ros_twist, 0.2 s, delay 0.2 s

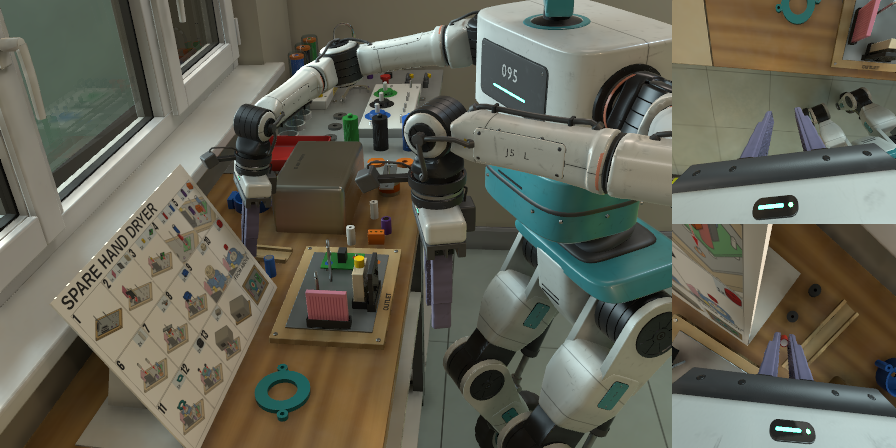R 582 -219 60, 18 0 -98, 0 -100 0, 14. L 399 270 198, 0 0 -100, -26 -97 0, 40. Base. Camera 712 955 764, -22 -84 -50, -95 30 -8

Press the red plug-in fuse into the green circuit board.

right_twist: {linear: {x: -0.175, y: 0.065, z: 0.039}, angular: {x: 0.00, y: 0.00, z: 0.00}}
right_gripper: {position: 0.000}
left_twist: {linear: {x: 0.000, y: 0.000, z: 0.000}, angular: {x: 0.00, y: 0.00, z: 0.00}}
left_gripper: {position: 0.040}
cmd_vel: {linear: {x: 0.000, y: 0.000}, angular: {z: 0.00}}
